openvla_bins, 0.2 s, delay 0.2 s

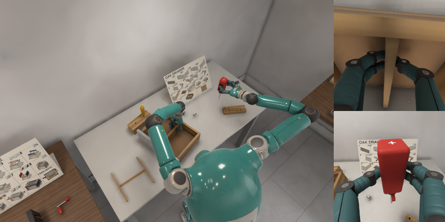R 381 -174 1455, -58 -43 69, 79 -52 34, 34, tips 0 -21 142, 12 30 148, -12 30 148. L 60 137 1560, -10 71 70, 78 50 -39, 8, tips 0 13 144, 12 -12 146, -12 -12 146. Base. Camera 1403, -2 -60 -80

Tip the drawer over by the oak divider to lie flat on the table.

128 128 128 128 128 128 40 128 128 128 128 128 128 128 128 128 128 129 129 127 128 129 0 128 128 128 128 128 128 128 128 128 128 128 128
